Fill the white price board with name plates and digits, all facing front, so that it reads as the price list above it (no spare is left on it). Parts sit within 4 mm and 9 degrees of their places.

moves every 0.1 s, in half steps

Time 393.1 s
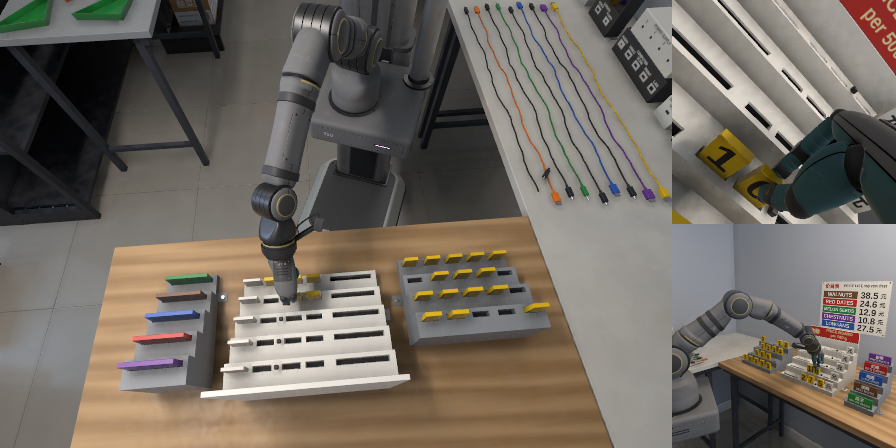C563 R475682300500600492504492400000t513528605i514544606m505538552e491604398

Rt500499500i500501500
Rt500499500
Rt500499500i500502501
Rt500499500i499504501
Rt500497500i499506501
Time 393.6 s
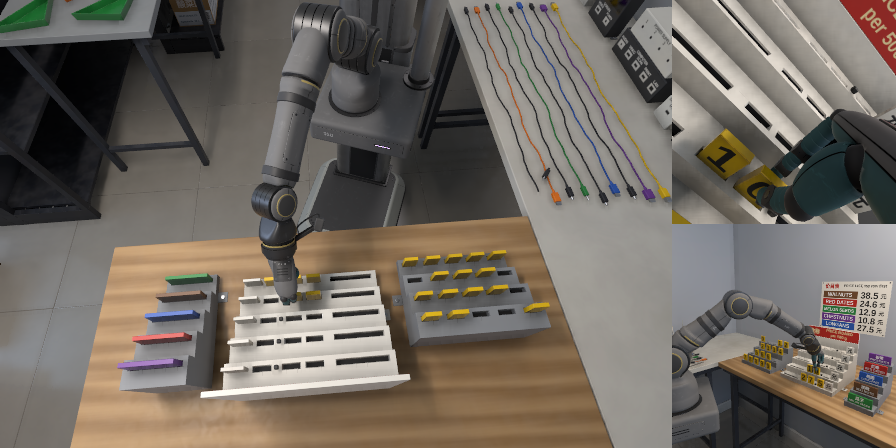C563 R475682300500600492504492400003t513526605i514546606m505538552e491604398

Rt500494499i499510499m500499504
Rt500496500i499508499m500498505
Rt500500499m500500505
R498498501t500503500i500502500m500500503
R498488501m500500502
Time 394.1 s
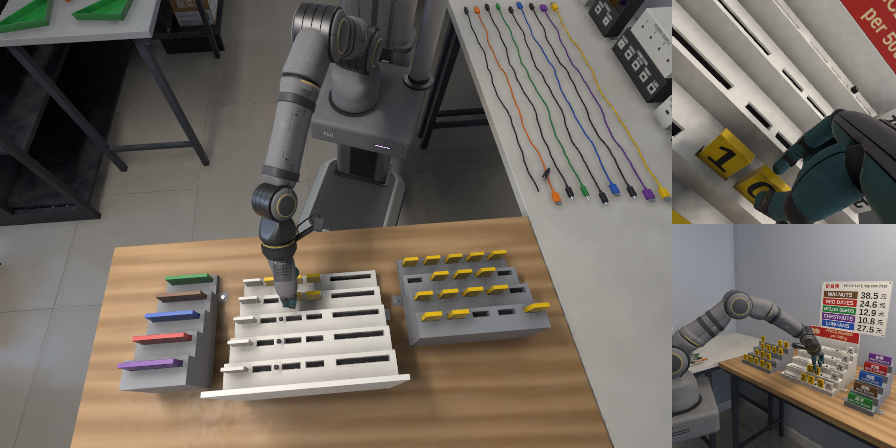C563 R475682300500600492504492400011t513523604i513555606m505537558e491604398

R500474500m500500502
R515462509m500500502
R538456523m500500502
R572464541m500500502
R600476555500498500500m500500502
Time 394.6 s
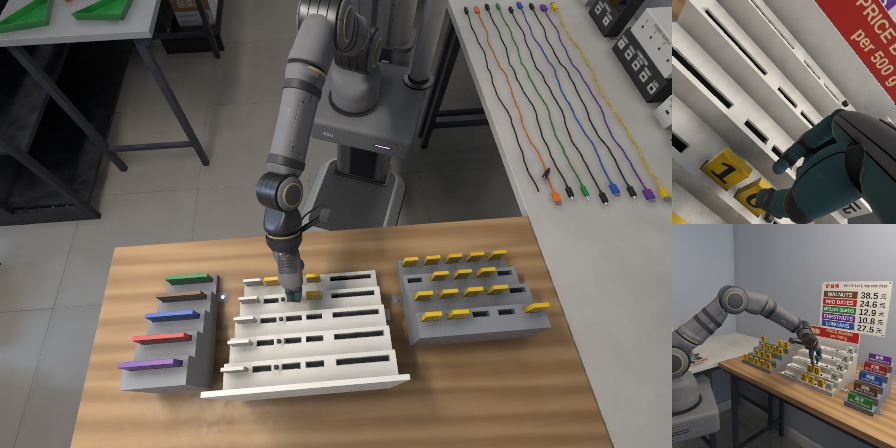C563 R479676302500600492504492400008t513524604i513555606m505536561e494599401

R620490562
R629500563
R634504560
R635506556499498498500
R637506552
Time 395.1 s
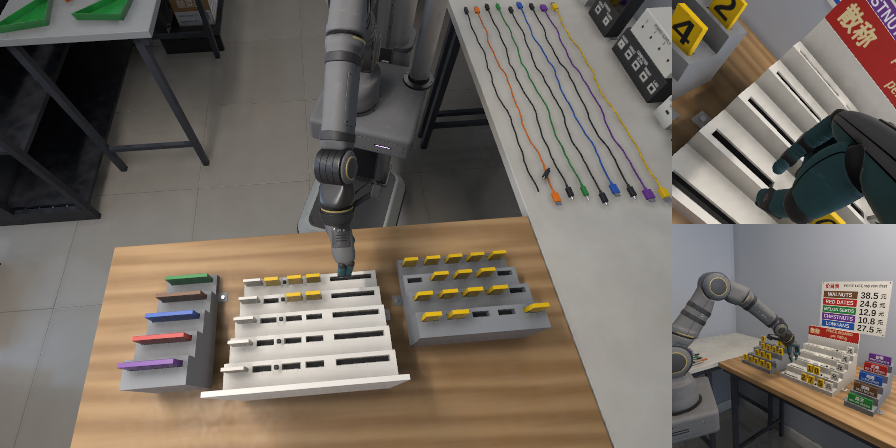C563 R505675314500600492505492400008t513524604i513555606m505536562e506590411

R638506548497498499500
R640506543
R642506537
R643506530
R645506525500498500500
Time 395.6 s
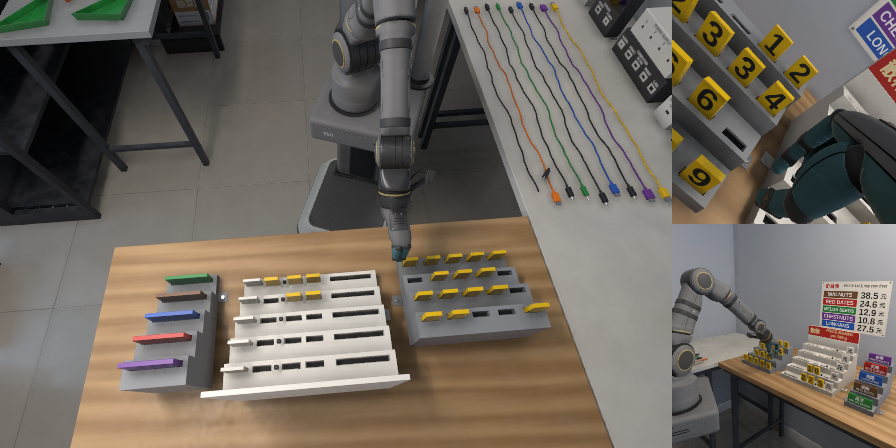C563 R532677323500600491505491401008t513524604i513555606m505536562e523587417

R648506520498498501500
R648506515
R647508509497496499500
R645510504
R629522502
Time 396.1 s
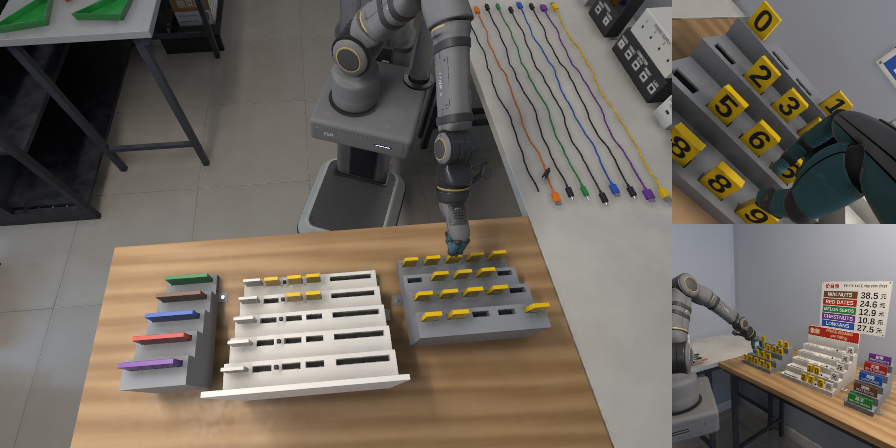C563 R561678326501599490506490401008t513524604i513555606m505536562e544594422

R608534500
R573546497
R540552498
R514546498497498499500
R502534499
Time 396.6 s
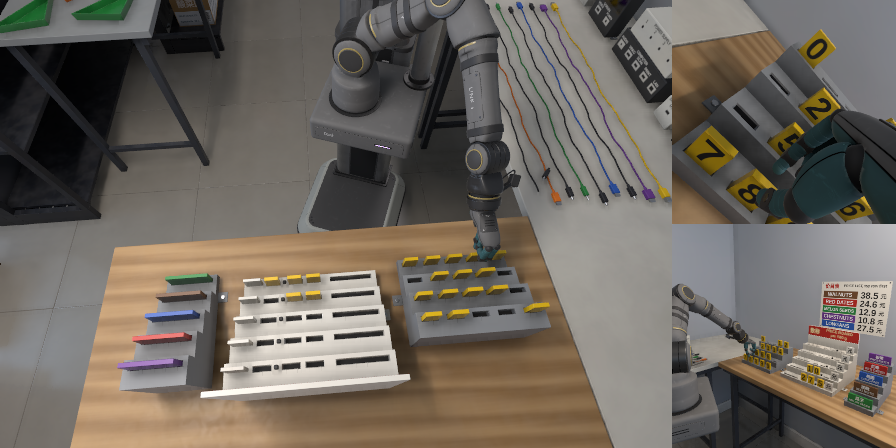C563 R576687325501599489507489401008t513524604i513555606m505536562e554602421

R498520501
R498510501500500500500
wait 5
R497498499
hold
hold
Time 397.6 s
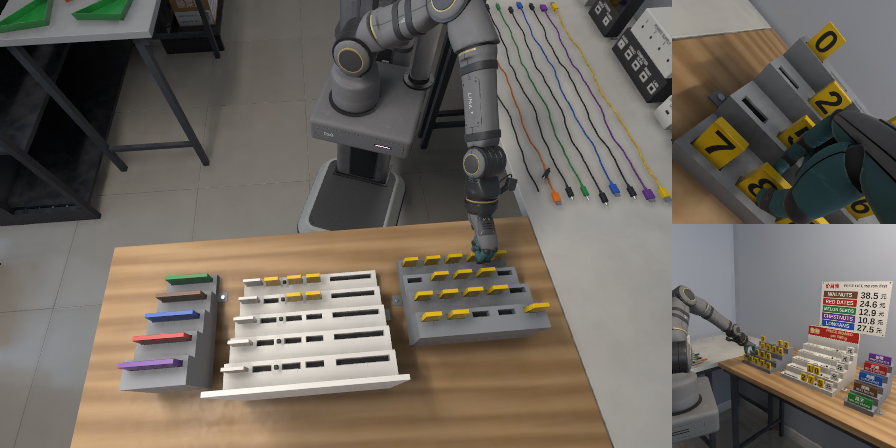C563 R576689325501599489508489401008t513524604i513555606m505536562e555604420

Rt500504500i500495500
Rt500505500i500494500
Rt500505500i500494500
Rt500505500i501493500
Rt500504500i501494500
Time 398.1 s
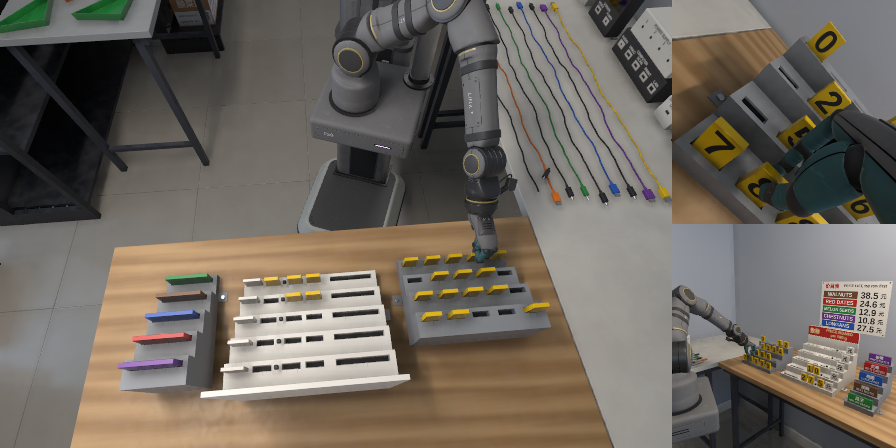C563 R576689325501599489508489401000t513530605i513548606m505536562e555604420

Rt500502500
R497500499t500504498i501494497
Rt501509497i502490496m500500498
R497496499m500500497
R497482499t501510497
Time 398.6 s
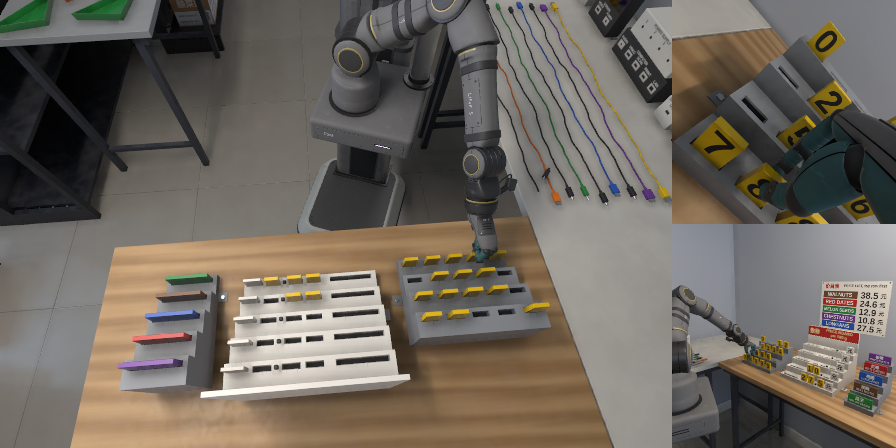C563 R576689325501599489507489401000t513530605i514546606m505536560e555604420

R496464500m500500497
R493438499t501509497
R484418498e477468523
R457406490m500500497e462458518
R428408485
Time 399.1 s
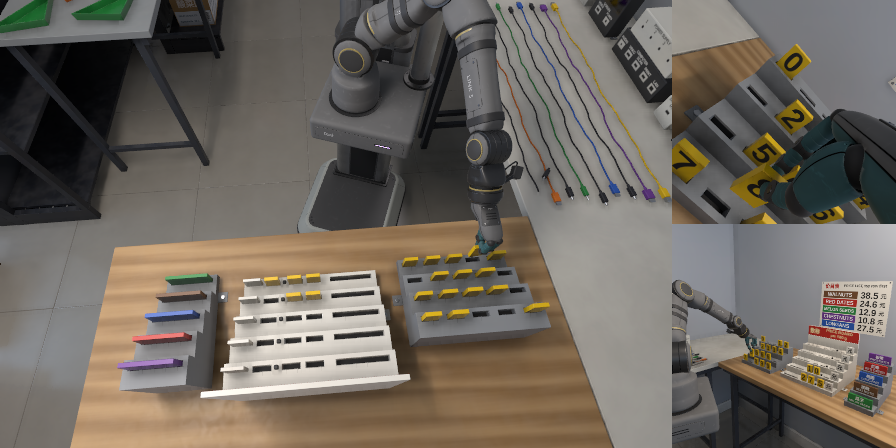C563 R573676324501599489508489401000t513530604i515546606m505536556e551599423

R397428477
R375450473m500500498
R364472471
R361484470
R359490469500502500500m500501499
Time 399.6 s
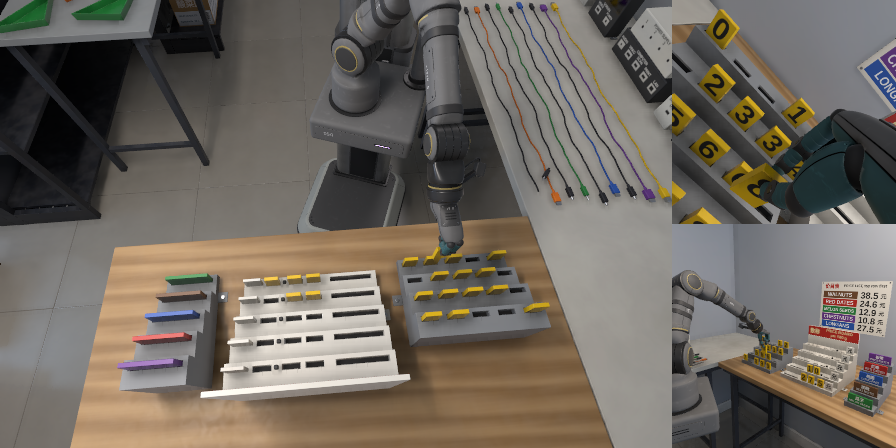C563 R549668319501599489508489401000t513530604i515546606m505537554e536590420

R359490469
R357490470
R359490469
R357492470502500499500
R356492468
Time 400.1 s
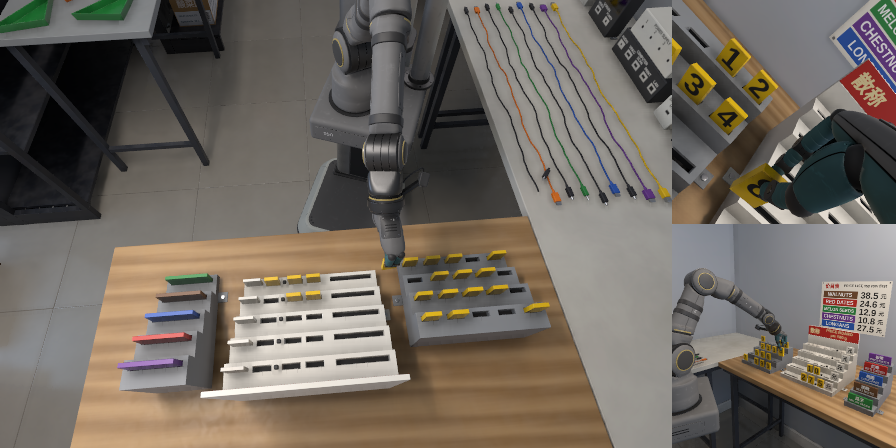C563 R521666313501599489507489401000t513530604i515546606m505537553e520588415

R356492468
R356492468500502500500e447518468
R357492470t502509497
R357492470
R359492471
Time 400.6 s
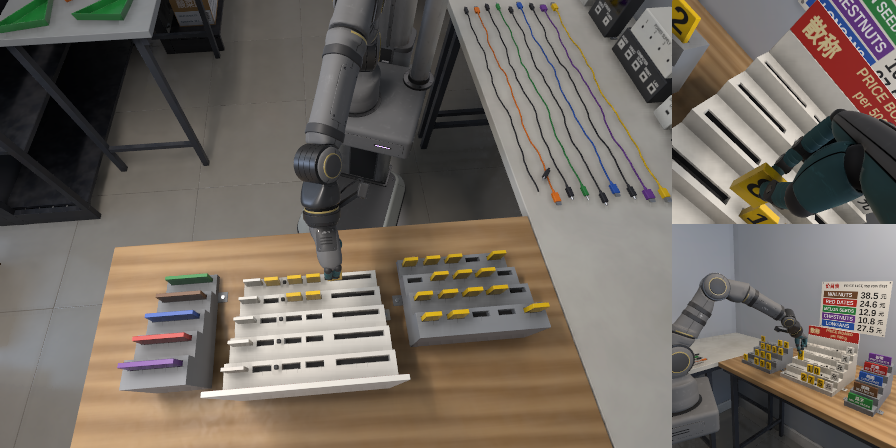C563 R493665306501599490506490401000t513530604i515546606m505537553e509592408

R359494471
R361502470
R369514473
R388532476
R412546483
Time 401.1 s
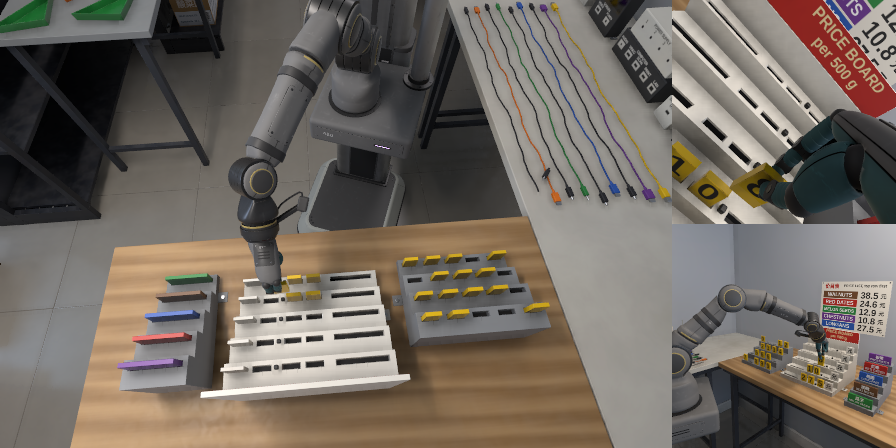C563 R467667301501600490506490401000t513530604i515546606m505537553e497600399

R443554489501502502500
R469552494
R488540497
R496526500
hold
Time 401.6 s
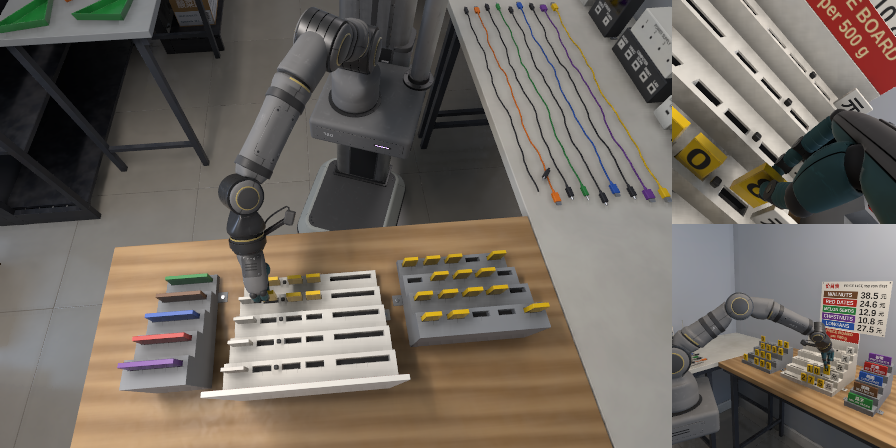C563 R462676299500600491505491401000t513530604i515546606m505537553e492606395

hold
R500500500t503509497i500492497
hold
hold
hold
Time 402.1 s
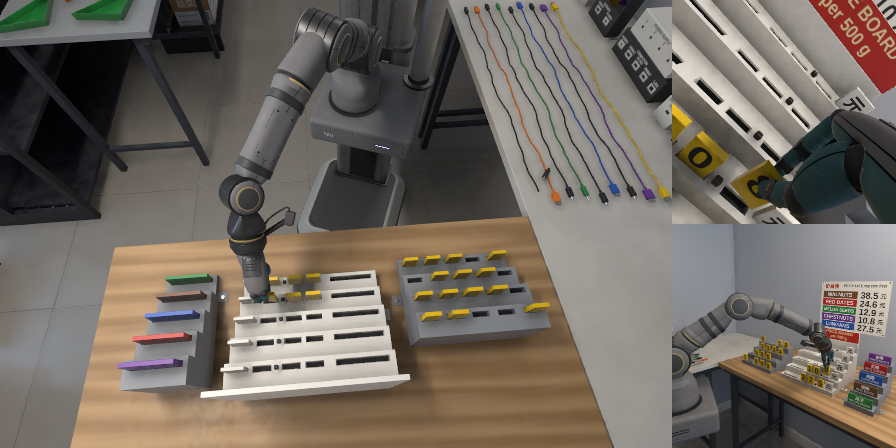C563 R462676299500600491505491401000t515530604i514546606m505537553e492607395

hold
hold
R501500502
Rt500509497
hold
hold
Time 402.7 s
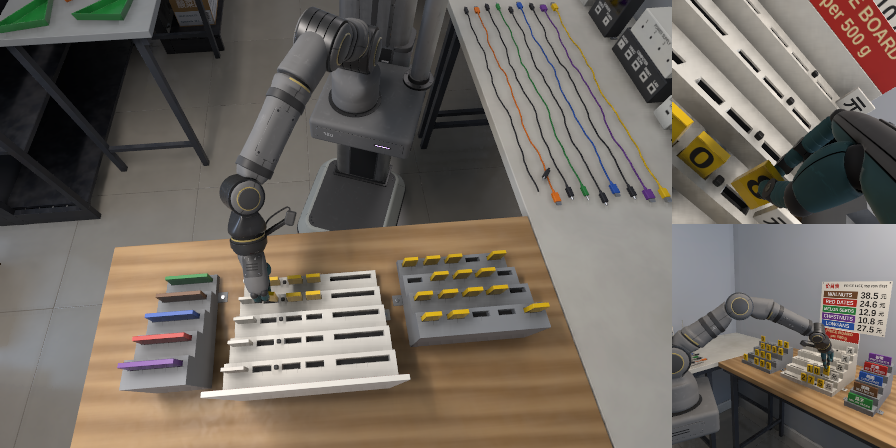C563 R462676300500600491505491401000t515530604i513546606m505537553e492606396

R500498500500492500500
R498498501500486500500
R498500501501480502500
R496500500499478503500
R498500501499478503500
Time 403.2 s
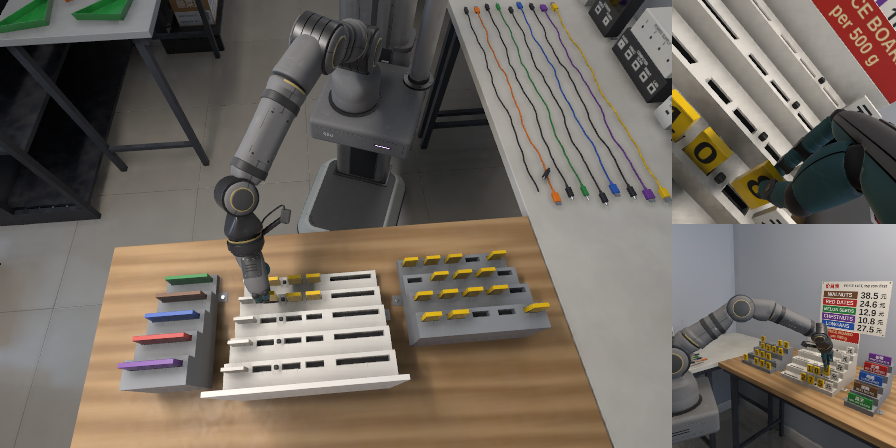C563 R462676300500600491516491402000t515530604i513546606m505537553e490608395

R497498499499478503500t499509497
R498500501
hold
hold
hold
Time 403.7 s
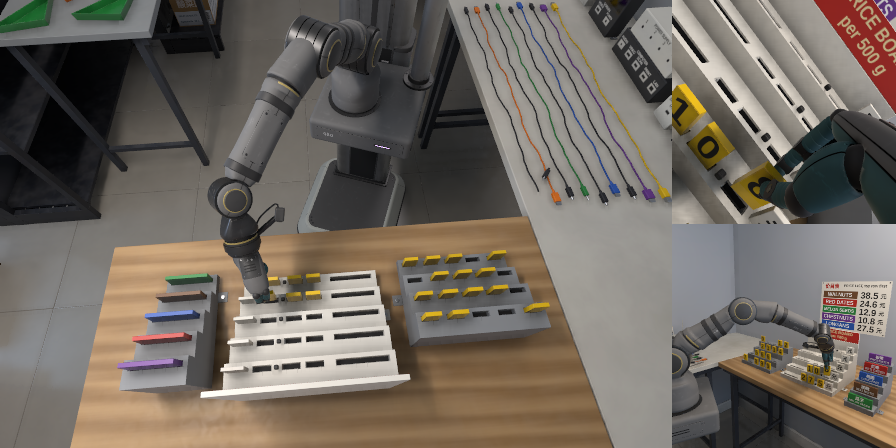C563 R462676300500600490524491403000t513531604i513546606m505537553e488610395

hold
R500504500499508498500
R500508500498518496500
R503512501498520496500
R501514502
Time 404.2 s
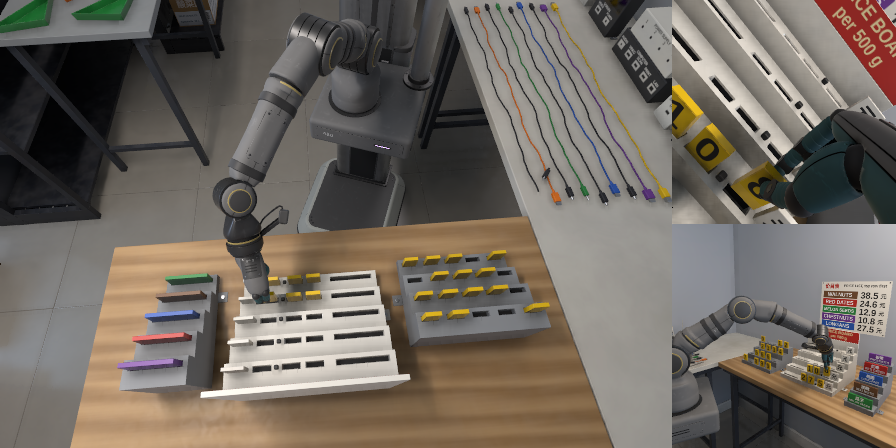C563 R462677300501599490516490402000t513531604i513546606m505537553e489609395

R501516502
R500516500
R500516500
R498514501
R498514501
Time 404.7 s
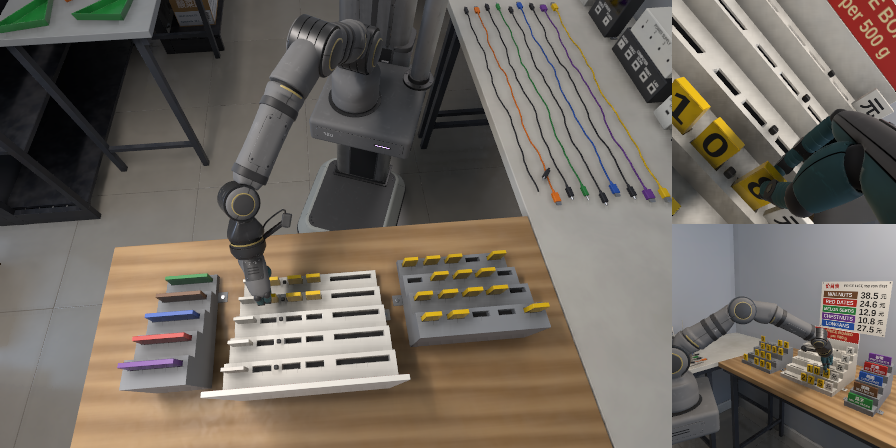C563 R462681300501599490515490402000t513531604i513546606m505537553e489609395

R498512501
R500510500
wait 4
Rt500505498i501494498
Rt500501500i500499500
Rt500499500i500501500
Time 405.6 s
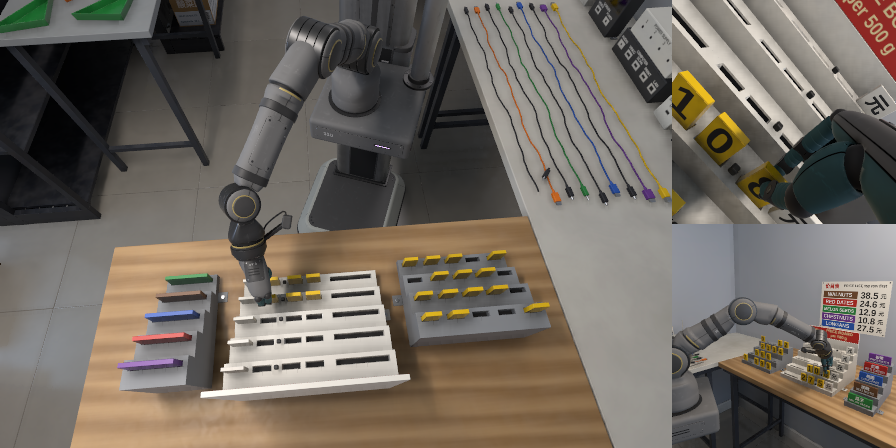C563 R462682300501599490515490402000t513530604i513547606m505537553e488610395

Rt500499500i500501500
R498500501t500498500i500502500
Rt500498500i499503500
Rt500494500i499507499m500500502
Rt500496500m500499504
Ri500504500
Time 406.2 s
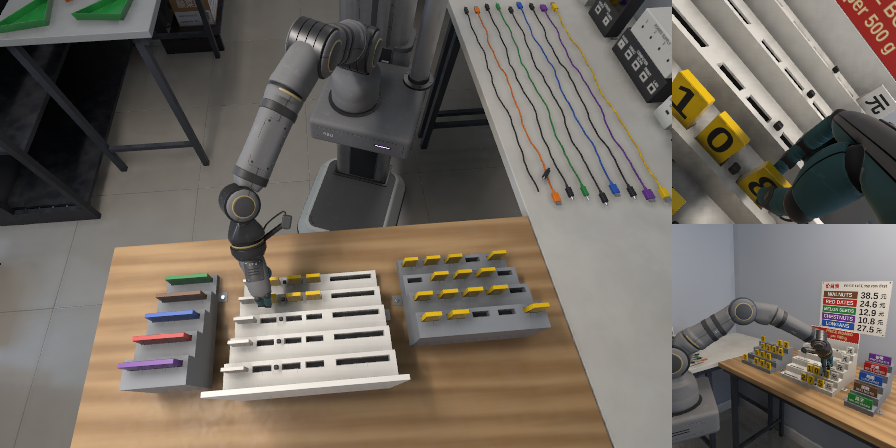C563 R462682300501599490515490402008t513525604i513553605m505537555e488610395

Rm500499506
R500494500m500500504
R500482500m500500504
R506466499
R526452495500502500500m500500502
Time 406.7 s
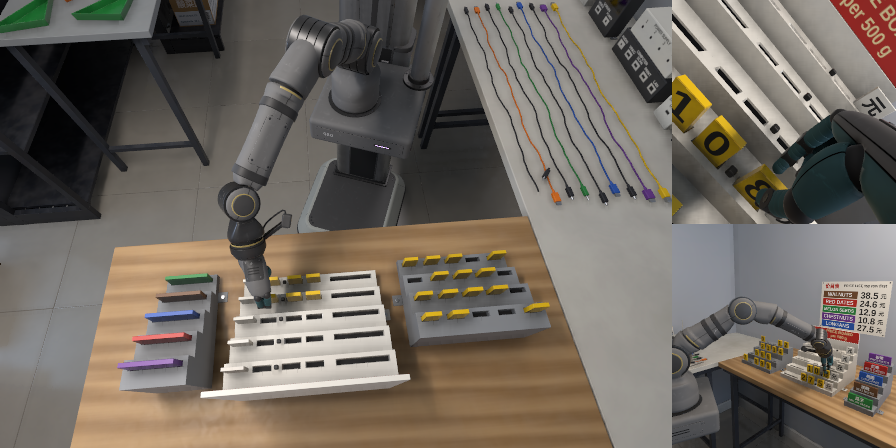C563 R462680300501599490515490402009t513524604i513555606m505536561e489609395

R553446493
R590448488e560462509
R617454485500502500500
R634462482
R640468482500502500500
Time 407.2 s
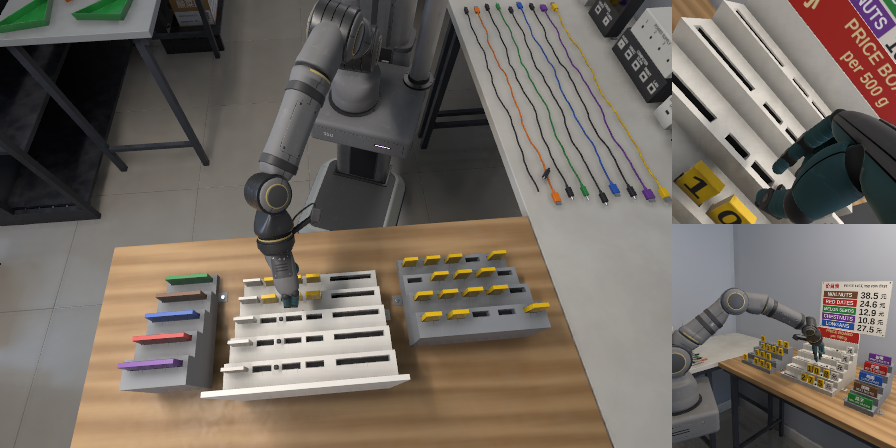C563 R479671297501599490513490401009t513524604i513555606m506536562e499602397

R640470482500502500500
R643472483
R643472483499504498500
R642472481
R642472481
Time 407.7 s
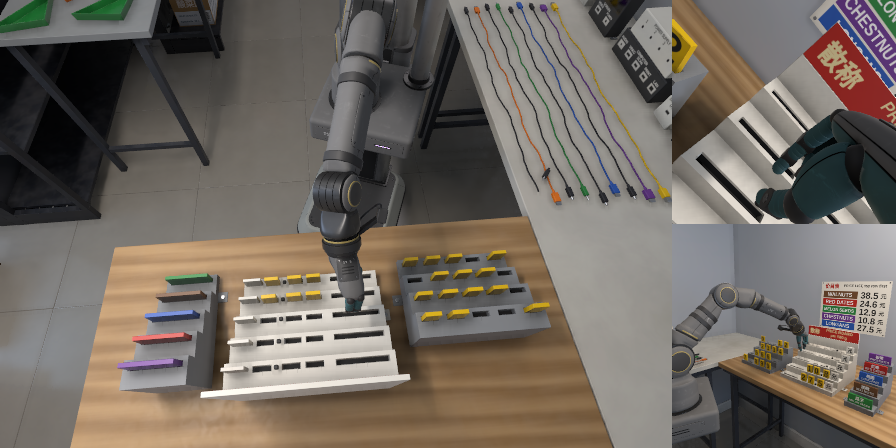C563 R508665294501599489511489401009t513524604i513555606m506536562e514599398

R642472481500502500500
R642472481500504500500
R642472481
R640476482
R635484484499502498500
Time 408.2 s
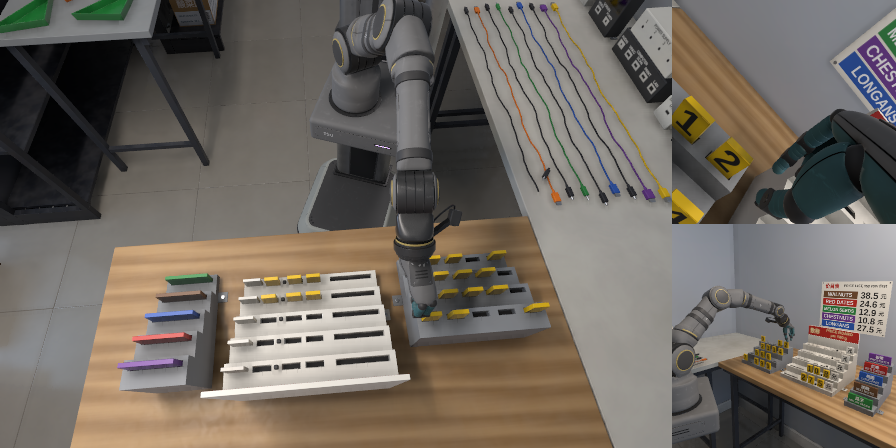C563 R536660290501599489509489401009t513524604i513555606m506536562e528603398

R618500487
R595518488499502498500
R558536493e537536491
R527544497498502501500e526526495
R506538499
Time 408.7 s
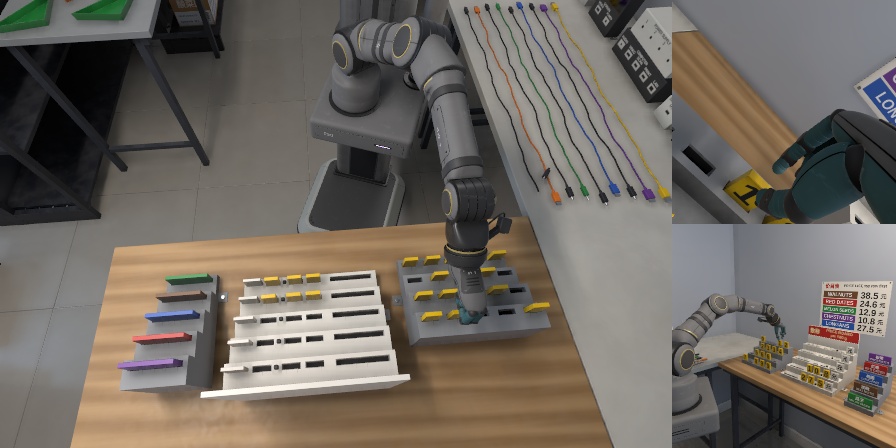C563 R554663287501599489508489401009t513524604i513555606m506536562e537611395

R500526500
hold
hold
hold
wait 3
R496498500
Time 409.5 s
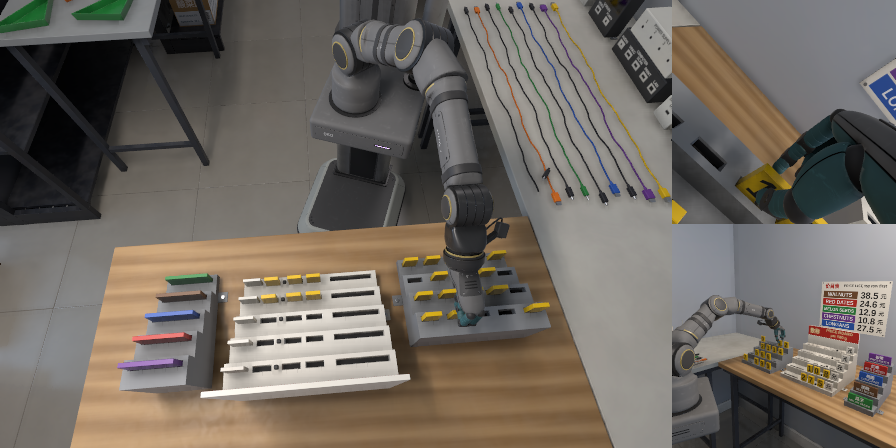C563 R554667287500599489508489401009t513524604i513555606m506536562e538612395

hold
hold
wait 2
Rt500503500i500495500
Rt500504500i501494500
Rt500504500i501493499
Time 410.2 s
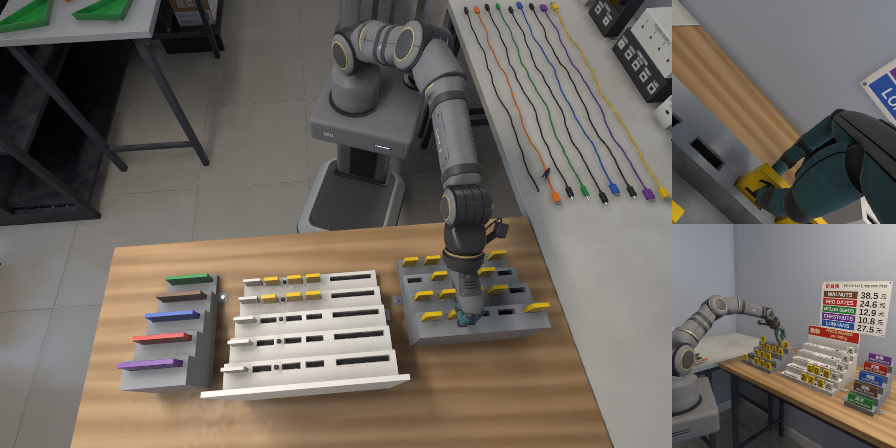C563 R554667287500599489508489401005t513526604i513551606m506536562e538612395

Rt500504500i501493499
Rt499504500i500494500
Rt500502500i500497500
Rt500503499i500497498
Rt501507497i501493496m500500498
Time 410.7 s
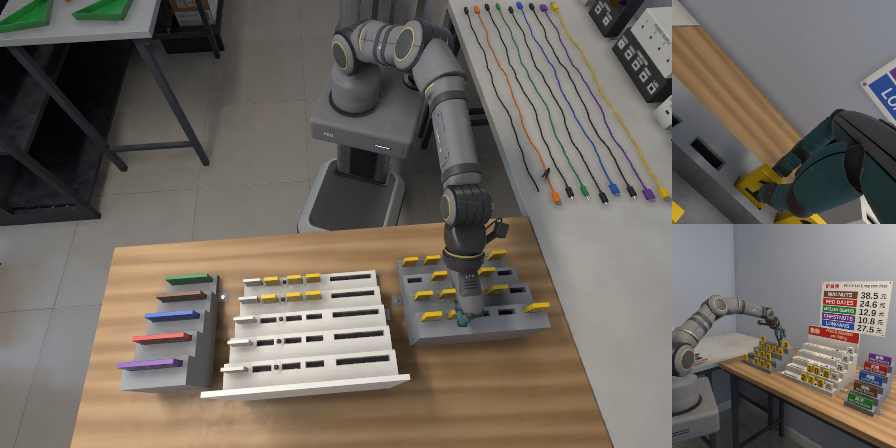C563 R554667287500599489508489401000t513528605i513546606m505536562e538612395

R498496501t501508497m500500497
R498482501t501510497i502492497
R496464502t501508498m500500497
R494440501m500500497
R481422502i501491497
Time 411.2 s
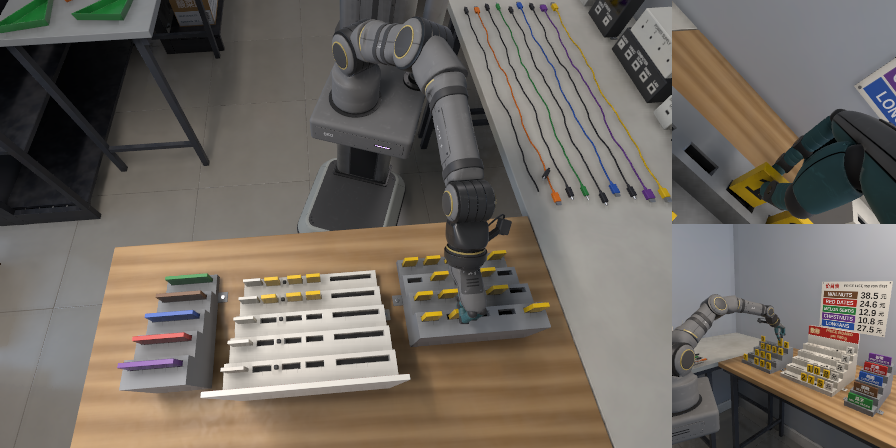C563 R554663287500599489508489401000t513530604i515546605m506536558e537611396

R455412502502502499500m500500497
R423418502
R393444504
R373472504m500500498
R365496505
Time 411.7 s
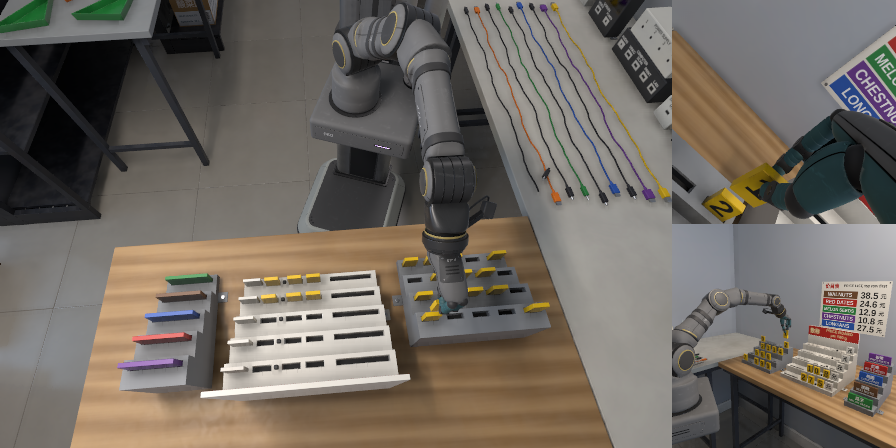C563 R539649288501599489507489401000t513530604i514546605m506536555e530605397

R361510505
R361516505m500501499
R361518505
R361518505502502499500
R361520505e445504489
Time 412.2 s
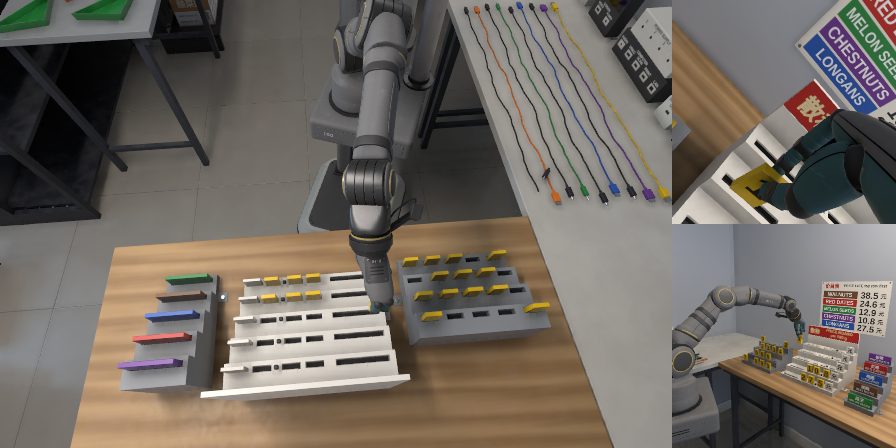C563 R512652288501599489507489401000t513530604i514546605m506537553e518602397

R365528505
R374538506
R396552505
R421560503
R451560501
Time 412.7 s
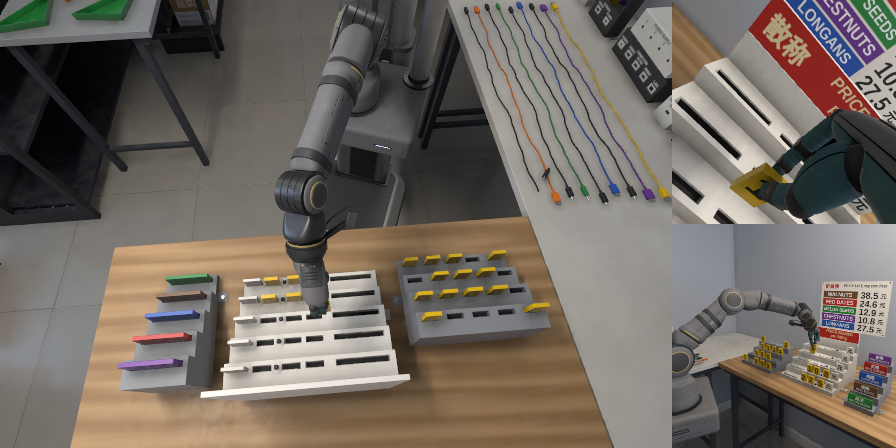C563 R489660289501600490506490401000t513530604i514546605m506537553e507604394

R474554500
R489540500
R496526502
R498512501
hold
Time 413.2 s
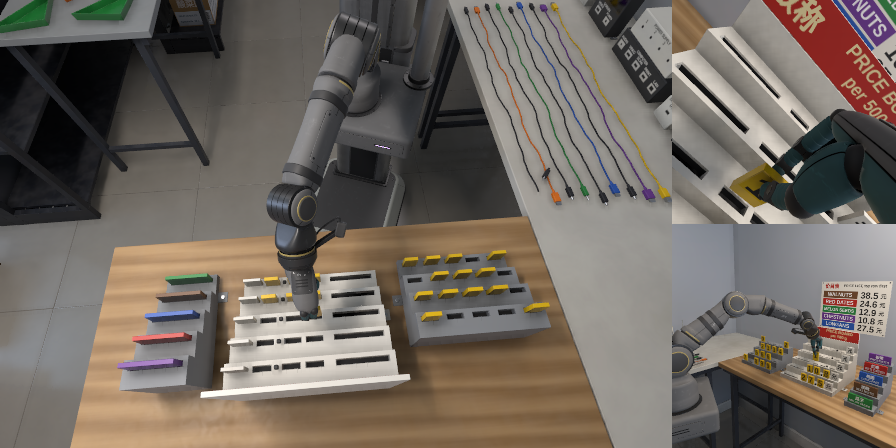C563 R486668289501600490506490401000t513530604i514546605m506537553e505606392

hold
hold
R498500501501502502500
R498506501503506503500
R500510500503510503500
R500514500503512503500
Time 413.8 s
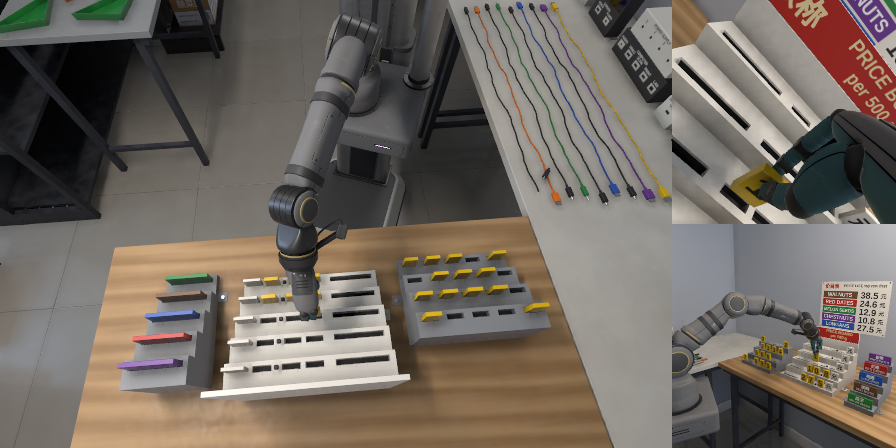C563 R486669289499600491504491400000t513530604i514546605m506537553e506607392

R500514500
R500514500
R498514501
R498514501
R498514501
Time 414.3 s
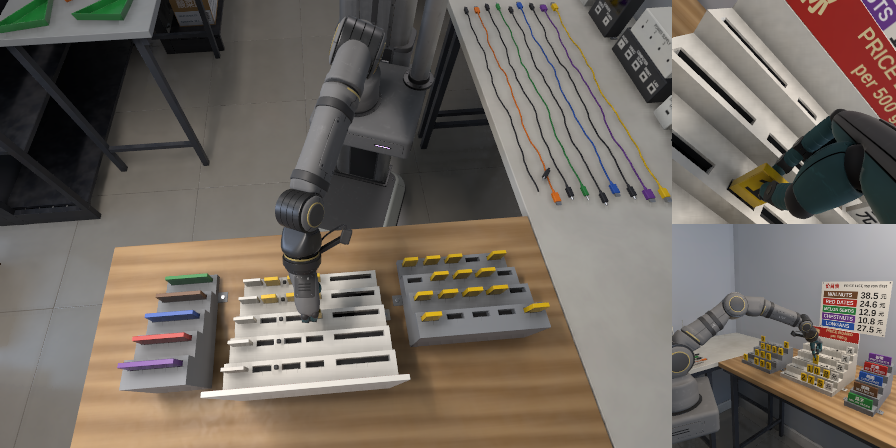C563 R486672289498600492500492400000t513530604i514546605m506537553e507608391

R498514501
R500514500
R498510501t503508498
R500506500
hold
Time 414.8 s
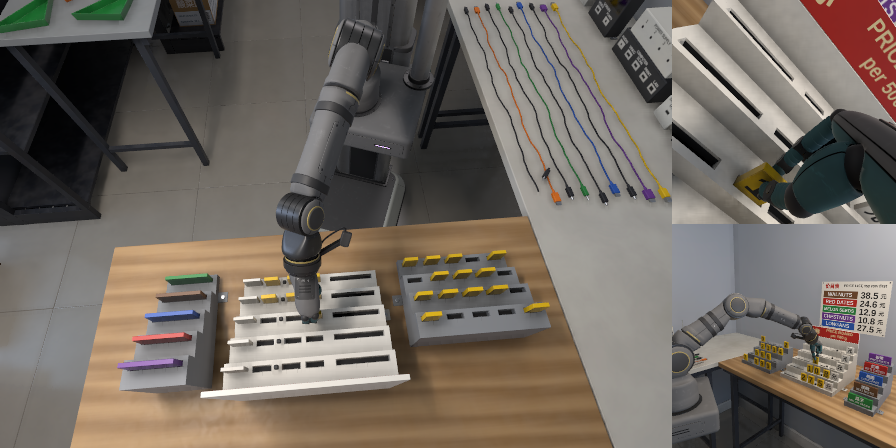C563 R486675289498600492500492400000t514530604i514546605m506537553e507608391

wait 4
R500502500
hold
hold
Rt500505499i500495498
Rt500501500i500499500
Rt500499500i500501500
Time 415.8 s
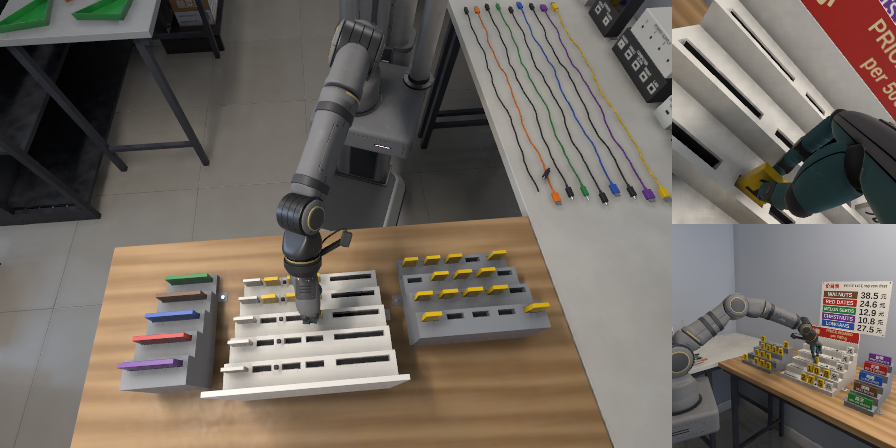C563 R486675289498600492500492400000t513529605i514546605m506537553e507608390

Rt501499500i501502500
Rt501498500i500502500
Rt501497500i500503500
Rt500495500i499506500m500499503
Rt499497500m500498504
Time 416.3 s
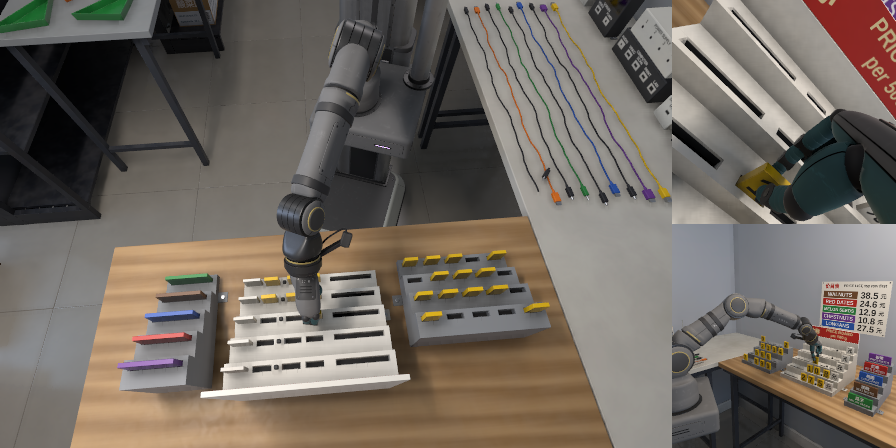C563 R486675289498600492500492400005t514526605i514550606m506537554e507608390

Ri499504500m500499505
hold
R498494501m500500502
R498480501m500500502
R508466503
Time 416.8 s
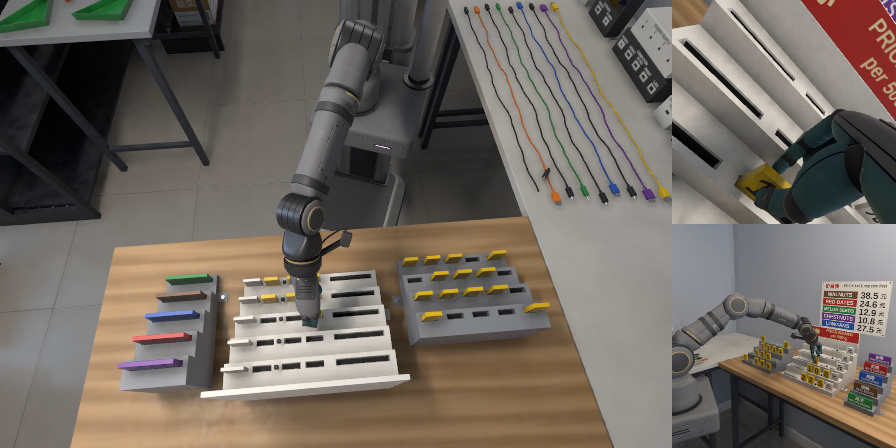C563 R486674289498600492500492400008t513524605i513554606m506536559e507608391

R530454509m500500502
R559454516m500500502
R593462525500498500500
R619474530
R633484532498496501500m500501501
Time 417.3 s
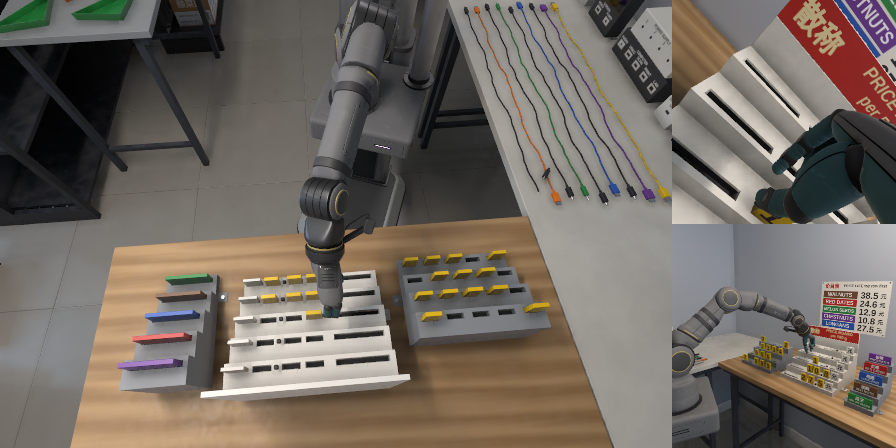C563 R498667292498600492501492400008t513524605i513554606m506536561e514602396

R640492532
R641494529497496499500
R642496527
R643496524499496498500e573498530
R642494522
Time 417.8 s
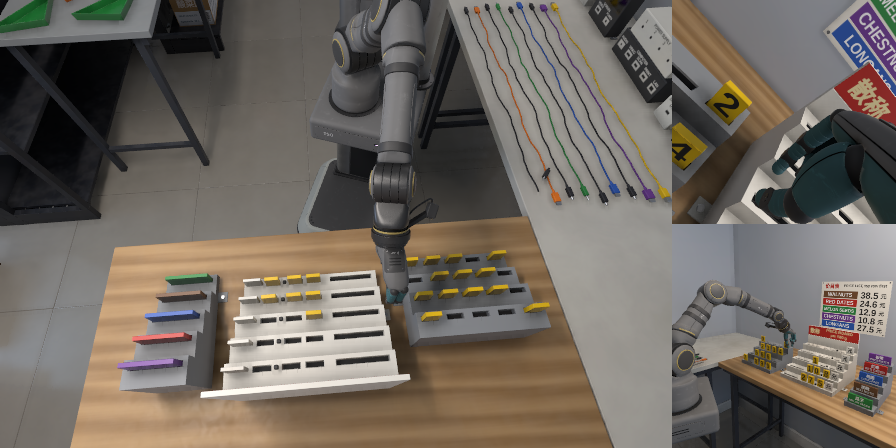C563 R527665298499600491503491400009t513524605i513554606m506537562e527597403

R642494518499496498500
R643494515
R642496511499496498500
R643496509
R641500505497496499500
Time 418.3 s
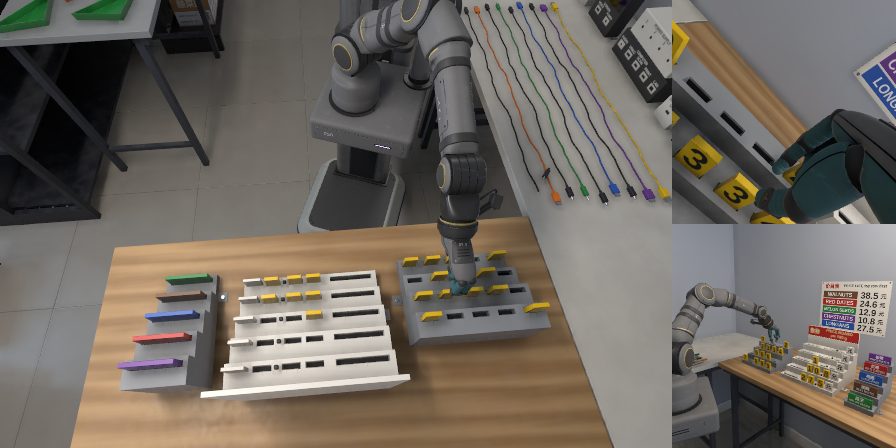C563 R555665301500600490505490401009t513524605i513554606m506537562e541601407

R633508502
R616522501
R587536500499498498500
R552546500
R522548501499498498500
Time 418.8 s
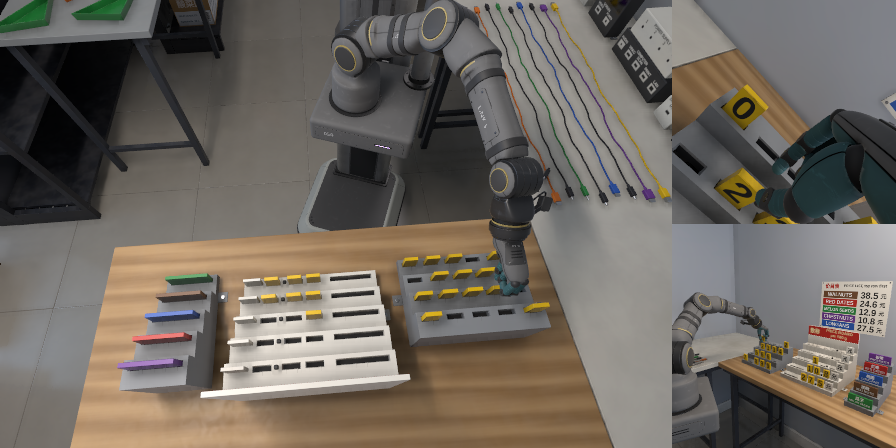C563 R577669301500599489506489401009t513524605i513554606m506537562e551611406

R507538501
R500524500
R498512501
hold
hold
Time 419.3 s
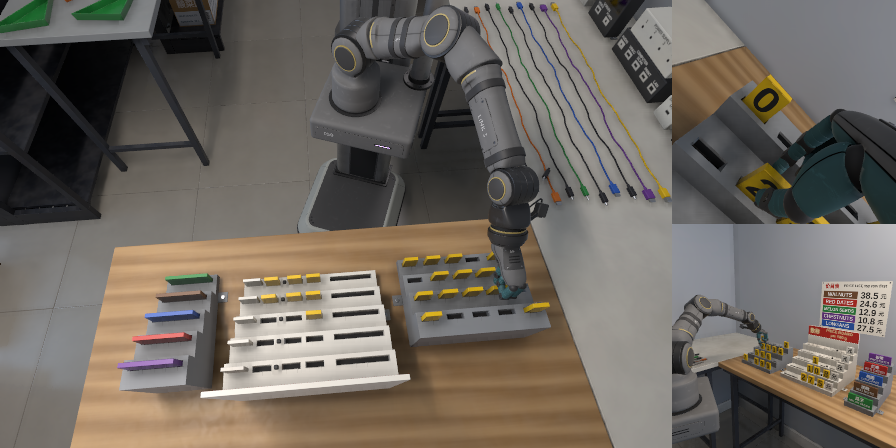C563 R578675301501599489507489401009t513524605i513554606m506537562e552612406

hold
hold
hold
R496498500
hold
hold
R497498499
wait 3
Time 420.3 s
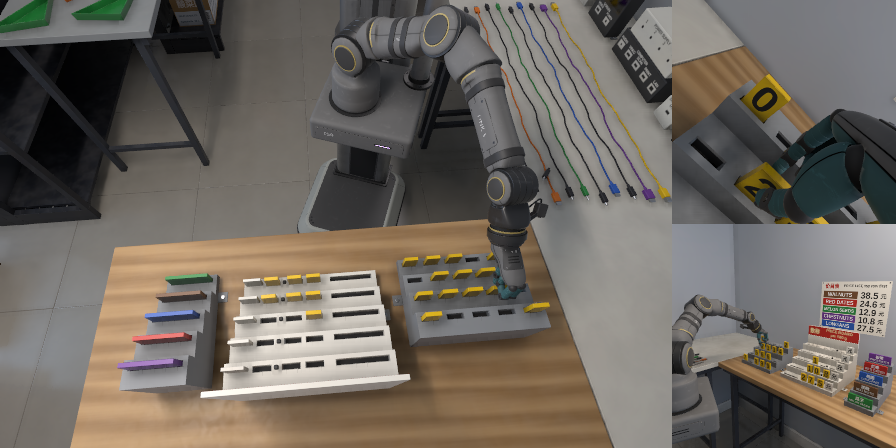C563 R578674301501599489507489401009t513524605i513554606m506537562e552612405

Rt500505500i500495500
R498498501t499506500
Rt499506500i500494500
Rt500506500i501494500
Rt500506500i501494500
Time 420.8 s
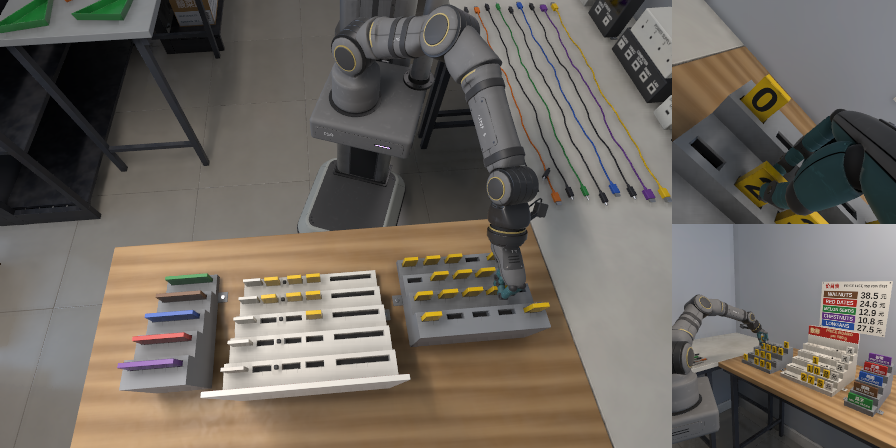C563 R578674301501599489507489401000t513530605i513548606m506537562e552612406

Rt500502499i500497499
Rt501506497i501493497m500500499
Rt501509496i502490495m500500497
R498494501i501494496
R498482501i501494497m500500497
